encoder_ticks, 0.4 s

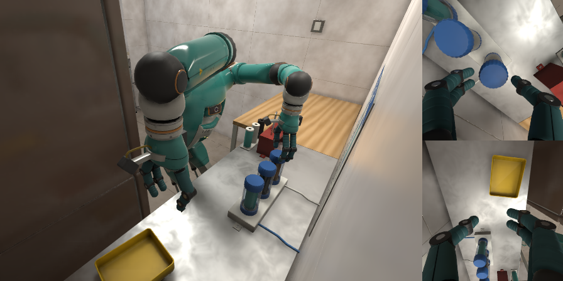R joints 154 38 109 75 51 87 -74, 445 -572 246, 0 -1 -100, -100 3 0, 49, tips 0 -33 146, 12 32 146, -12 33 146. L joints 135 15 -76 52 -78 97 -162, 530 -135 167, 0 0 -100, -65 76 0, 64, tips 0 41 145, 12 -40 147, -12 -40 147. Torso joints 358. Base. Camera 678 -773 565, -48 70 -52, 80 59 5
3799,2476,3284,2907,2629,3037,1210,49,0,-33,146,12,32,146,-12,33,146,3581,2216,1185,2636,1158,3153,201,64,0,41,145,12,-40,147,-12,-40,147,358,0,0,2048

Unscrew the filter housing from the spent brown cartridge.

3799,2476,3284,2906,2629,3037,1210,49,0,-34,146,12,32,147,-12,32,147,3560,2218,1177,2657,1147,3133,201,51,0,34,145,12,-33,147,-12,-33,147,358,0,0,2048
